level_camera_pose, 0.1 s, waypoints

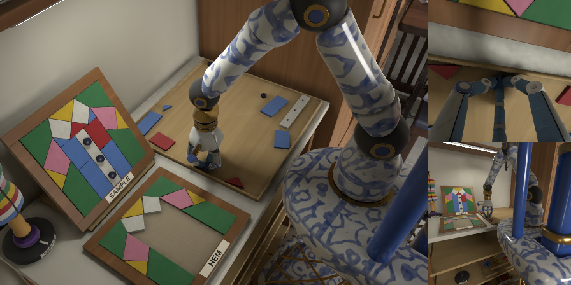R -25 825 690, 1 100 0, -62 0 79, 13, tips 0 -15 146, 13 8 145, -12 7 145. Base. Camera 845, -1 73 68, 100 1 0
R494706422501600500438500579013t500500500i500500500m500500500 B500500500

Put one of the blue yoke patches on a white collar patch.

R494706422501600500438500579000t500505498i494496497m506496497 B500501501
